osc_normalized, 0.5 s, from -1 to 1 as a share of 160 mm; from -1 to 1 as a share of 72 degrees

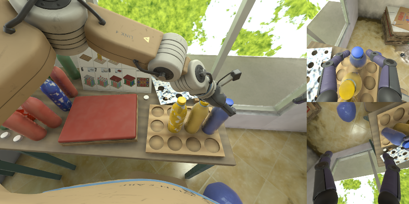R 331 -405 1127, 14 -5 -99, 29 96 0, 126, tips 0 -74 146, 0 74 147. L 396 -204 1031, 27 -72 -64, -93 -36 0, 40, tips 0 29 146, 0 -28 147. Base. Head 9 53. Camera 93 9 1388, 59 10 -80, 16 -99 0

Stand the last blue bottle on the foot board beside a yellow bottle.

[0.000, 0.000, 0.000, 0.000, 0.000, 0.000, -1.00, 0.000, 0.000, 0.000, 0.000, 0.000, 0.000, -0.012, 0.151, 0.154, 0.015, 0.017, 0.024, 0.26, 0.000, 0.019, 0.000, 0.000, -0.018, 0.000, 0.000, 0.000, 0.000, 0.000, 0.000]
